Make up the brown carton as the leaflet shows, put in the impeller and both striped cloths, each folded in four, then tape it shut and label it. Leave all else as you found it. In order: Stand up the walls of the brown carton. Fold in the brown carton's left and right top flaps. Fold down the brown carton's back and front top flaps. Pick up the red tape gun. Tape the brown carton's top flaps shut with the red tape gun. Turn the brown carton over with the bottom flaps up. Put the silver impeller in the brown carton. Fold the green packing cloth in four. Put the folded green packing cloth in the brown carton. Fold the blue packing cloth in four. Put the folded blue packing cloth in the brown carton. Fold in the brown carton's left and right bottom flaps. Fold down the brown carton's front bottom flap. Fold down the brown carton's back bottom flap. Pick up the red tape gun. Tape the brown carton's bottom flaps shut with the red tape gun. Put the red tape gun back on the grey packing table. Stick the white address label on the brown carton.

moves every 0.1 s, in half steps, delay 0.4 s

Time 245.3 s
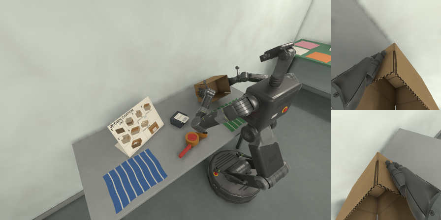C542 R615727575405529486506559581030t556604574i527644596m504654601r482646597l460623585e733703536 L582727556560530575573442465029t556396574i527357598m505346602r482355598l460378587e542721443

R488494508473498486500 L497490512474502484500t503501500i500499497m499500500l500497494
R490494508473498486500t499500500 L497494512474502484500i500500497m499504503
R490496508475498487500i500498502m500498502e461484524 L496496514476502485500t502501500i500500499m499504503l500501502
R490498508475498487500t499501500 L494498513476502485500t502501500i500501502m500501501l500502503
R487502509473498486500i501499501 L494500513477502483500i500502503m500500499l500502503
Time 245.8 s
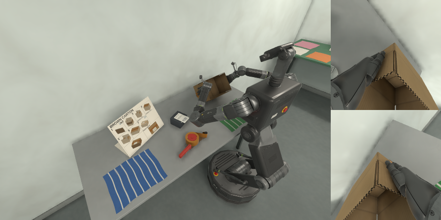C542 R613725578409537479514573567030t556604575i527644597m504654602r482645597l460623585e726699542 L580725559563537568565428478029t553395574i527356597m505346602r482355597l460376585e541715451

R487504509473498486500t499500500m501498502 L494502513475502482500t500500501i500501503l500501502e506474536
R487506509473498486500t501500500 L494506513474502484500m499500500
R487506509473498488500i500499501 L494506513474502484500t500500501i500501501m499501501
R489508510473500488500 L496510514476500485500i500500499m500500501r500502502
R489512510473500486500i500498501 L495510515476500485500i500500499
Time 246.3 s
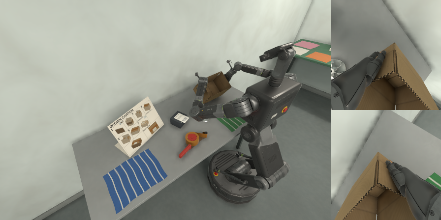C542 R611725581414542471523583550029t555604574i526644597m504654602r482645597l460623585e717696547 L579725562569542559556417495030t556396574i527357596m505346601r483355597l460377584e542710460

R489514510475500487500i500497502 L496514514476500485500t499499499i500500501
R487516509475498487500 L494514513476500485500t501500499i500500501
R487518509473498488500t499500500i500498502 L494518513476500485500m500501501
R487518509473500486500i500499501 L493520515474502484500
R489520510473500486500 L493520515474500484500r500502503
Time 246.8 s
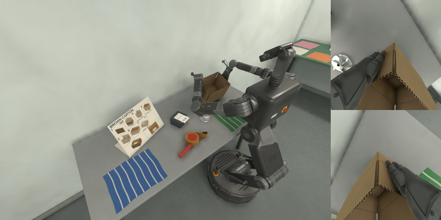C542 R609728584420545461534589531030t556604574i527644596m505654601r483645597l460623585e705694551 L577729566574545550545412513030t556396575i527356596m504346601r483355597l460377585e545705469

R490518507480500491500i500499501m499497503r499499501 L498520510480500487500t500500501
R494518499489500495500t499500501 L500516504
R496514494t500500501 L503514499
R498514495t499500501i500499502m500497504 L505512498t500501500r500503503l500501501
R498510495t501500500m500497504 L505512498t498499500
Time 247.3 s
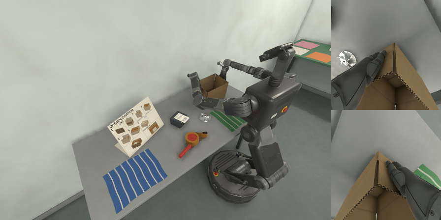C542 R607733588425545451545588513029t555604574i527644596m505654601r483645597l460623585e689691552 L575734569580545540534412532030t556396574i527356597m504346601r483355597l460377585e551698479

Ri500498503 Lt498499500m501501501r500503502
Ri499496505 Lt498499500i500499499r500502502
Rt502499500 Lt499500500i500501500
R496496494t501499500 Li500501500m500501501r500503503
Rt499500500 Lm500501502r500502502
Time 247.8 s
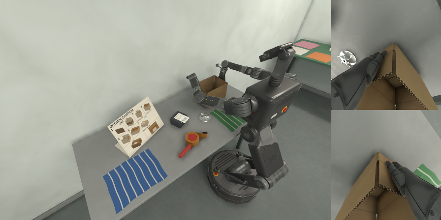C542 R607738588427545449547588509029t555604574i527644596m504654602r482645597l460623585e685691552 L575738569581545538532412536031t558397574i527356597m504346601r482355598l460377585e554697482

R496498494t499500500 L503498499t499500500i500500501
R497500497r501500500 L501500498i500500501r500503503
R506500501i500497503 L491502491t501500500m501500500
R518498508 L481500485m500501501
R529496513i500498502 L470498480m500501500r500503503
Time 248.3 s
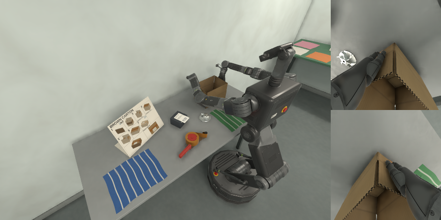C542 R607738588427545449548587509029t556604574i527643597m504653602r482645598l460623585e685692552 L575739569581545537532412536029t555396574i527357596m504346602r483355597l460377585e554697482

R534494513i500501499m500501498 L469494475503500499500r500499499
R538480498508500506500i500503497m500502497 L481480465509500504500m500499499r500498498l500499499
R544462480517500512500e597506498 L493462451517500510500r500497498
R552450467524500515500 L501448439525500513500r500498498
R557442460528500517500 L503442429530500516500e442528410
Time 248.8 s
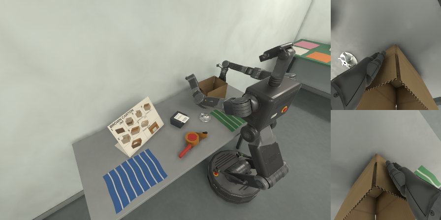C542 R610739590426544449547588509027t555604574i526640600m504651605r483645598l460623585e686692552 L572739568581544538531412536029t555396574i527357597m505347603r483358600l460378586e552698480

R561438457531500518500m500501500 L505440425532500517500
R562436455533500519500 L505438421533502519500
R555448455530494516500 L506448428529506518500
R538468455527484508500 L511470446520518518500
R519488458525474498500 L514494465510528518500
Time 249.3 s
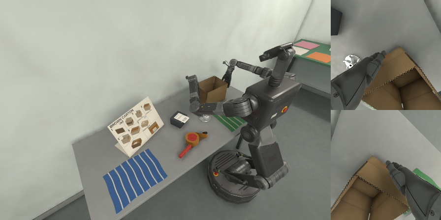C542 R621731586422545455539589521029t555604574i527643597m504653602r483645598l460623585e709692550 L569731557577545545539411523029t555396574i527357597m505346602r482355598l460377585e541705464

R509500460525468494500 L514506473504534520500
R511502461523468493500 L512508473504536520500
R514502460523468493500 L512506468504534520500
R516500459525468494500 L510506467504534520500
R518502460525468494500 L510506467504534520500
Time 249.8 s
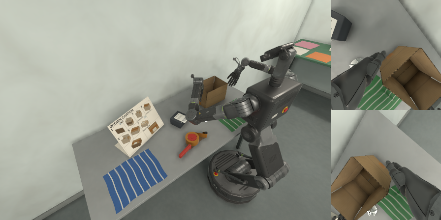C542 R632721576422548460528584546030t555604574i527643597m504654602r483645598l460623585e730689544 L571722542574547547554416501029t555396574i527357597m505346602r482355597l460377585e533707448

R517502462522468495500 L509508469504534520500
R518504464523468493500 L508508468504532520500
R519504467525468494500 L504508467504532520500
R521506468525470494500 L502508466504532520500
R521506468523470493500 L502510466504534520500
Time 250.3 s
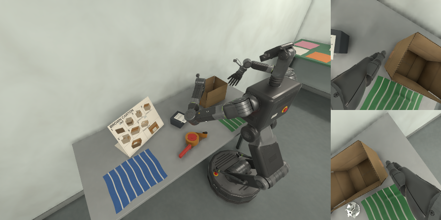C542 R636722567437561452517571568030t555604574i527643597m504654602r483645598l460623585e735688542 L574724534576559527564426481029t555396574i527357597m505346602r482355597l460377585e531706446

R523504469523470493500 L501510468504534520500
R522504470525468494500 L499510469504534520500
R525506474525468494500 L499510469504532520500
R525506474523468493500 L497510468504532520500
R526506477522470495500 L497510468504532520500
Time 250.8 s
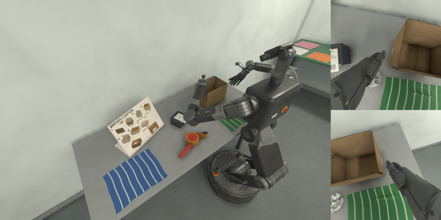C542 R642725559453574451500555583030t555604574i527643597m504654602r483645598l460623585e740685539 L575727526570571509567438460029t555396574i527357597m505346602r482355597l460377585e528704442

R523508478522470495500 L494510469504534520500
R519508478525470494500 L494510473504534520500
R516508479525468494500 L497512477504532520500
R515508481525468494500 L496514480506532520500
R516510483523468493500 L496514479504534520500
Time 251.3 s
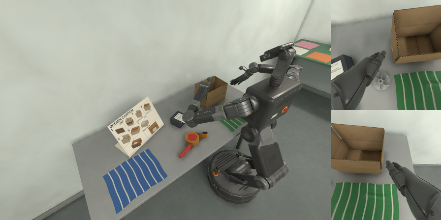C542 R648727553470585457479538590030t555604574i527643597m504654602r483645598l460623585e746682535 L574731518558581494563451439029t555396574i527357597m505346602r482355597l460377585e526702438

R514510484523470493500 L494514480504532520500
R515510487523470493500 L493512481504532520500
R515508487525470494500 L492512483506532520500e490486489
R514506489525470494500 L490512482504534520500
R513506491525468494500 L490512484504534521500
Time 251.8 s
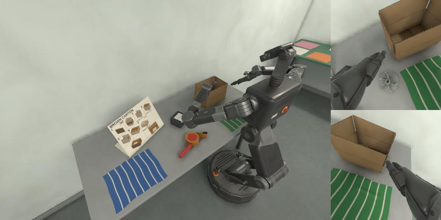C542 R653730549484594470457521588030t555604574i527643597m504654602r483645598l460623585e751680531 L573735512540590484550464421029t555396574i527357597m505346602r482355597l460377585e525700435

R512506492523468493500 L489510486504532520500
R513506495522470495500 L488510488504532520500
R511504496520474496500 L488508488503528517500
R505502498512484497500 L493504492502516510500
hold
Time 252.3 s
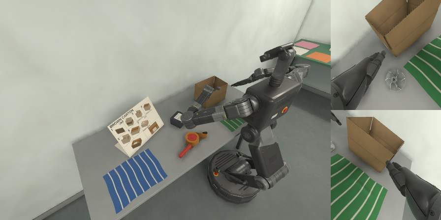C542 R657732547496599487436507577030t555604574i527643597m504654602r483645598l460623585e754677528 L570738508518596479531474409029t555396574i527357597m505346602r482355597l460377585e523698432

hold
L500500500500500500500
hold
hold
R499498497
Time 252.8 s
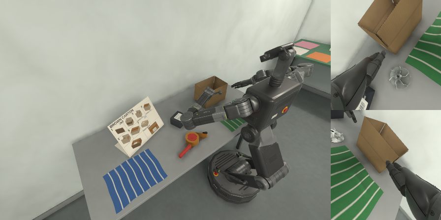C542 R660733547500600500424500564030t555604574i527643597m504654602r483645598l460623585e757675526 L567740506504598479517479404029t555396574i527357597m505346602r482355597l460377585e522697430

hold
R497498497
hold
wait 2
Lt502501500i500501500
Lt516514509i499507508m500505505r500505505l500501501
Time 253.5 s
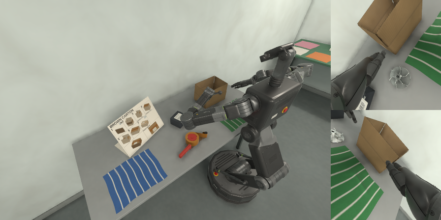C542 R659733547500600500424500565030t555604574i527643597m504654602r483645598l460623585e757675526 L568740506504598479517479404029t555396574i527357597m505346602r482355597l460377585e522697430

Lt523542526i499516515m501514512r502538522l501515513
Lt505570542i498525520m501530519r505585511l508552519
Lt465587541i498525517m501539517r507594468l517578492
Lt445575523m501528510r505560448l516564464
Lt455542507i499513506m501516503r502517460l516527461
Lt477522498l506503480
Lm500503500l499500492
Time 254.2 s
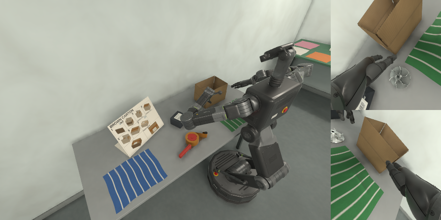C542 R659733547500600500424500565030t555604574i527643597m504654602r483645598l460623585e756675526 L568740506504598479517479404052t576435600i525373613m505363615r485400619l463398600e522697430

Rt502499501i500499501m500500499 Lt494505498l500499496
Rt516486509i499493508m500495504r500499501 Ll501500498
Rt522459527i497481518m500486512r501492508l501498503 Ll501500499
Rt505430542i496473521m500472518r503484514l504494507 Lt499501500
Rt465413541i496473517m500463517r504469520l508488512
